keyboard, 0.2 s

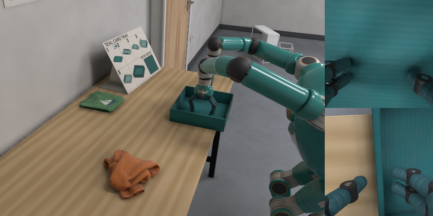R 266 674 1443, -1 100 -6, -32 -6 -94, 31, tips 0 -25 145, 12 24 147, -12 24 147. L 217 729 1295, 1 100 0, -95 1 31, 74, tips 0 46 145, 12 -45 146, -12 -45 146. Base. Camera 1548, 2 48 87, 100 -3 0

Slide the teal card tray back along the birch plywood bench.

R> d1 r11 w3 k3 j1
